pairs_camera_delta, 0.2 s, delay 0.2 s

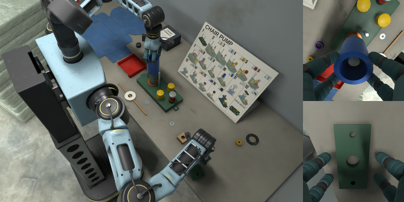R 176 260 983, -1 55 83, 91 -34 23, 64, tips 19 -40 131, 19 40 131, -19 40 131, -19 -40 131. L 8 -201 1078, 0 55 83, -33 79 -52, 40, tips 18 28 130, 19 -28 131, -19 -28 131, -19 27 130. Base. Camera 999, 0 -55 -83

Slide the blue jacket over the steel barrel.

R: position x=+0 y=+0 z=+0 grip=+1 thumb thumb_x=+0 thumb_y=+0 thumb_z=+0 index index_x=+0 index_y=+0 index_z=+0 middle middle_x=+0 middle_y=+0 middle_z=+0 ring ring_x=+0 ring_y=+0 ring_z=+0 | L: position x=+0 y=-3 z=-5 rotation rx=+0.2 ry=-0.2 rz=+0.1 grip=-15 thumb thumb_x=-1 thumb_y=-14 thumb_z=-3 index index_x=+2 index_y=+22 index_z=-7 middle middle_x=+2 middle_y=+23 middle_z=-8 ring ring_x=+2 ring_y=-21 ring_z=-6 | base forward=+0 left=+0 turn_left=+0.0
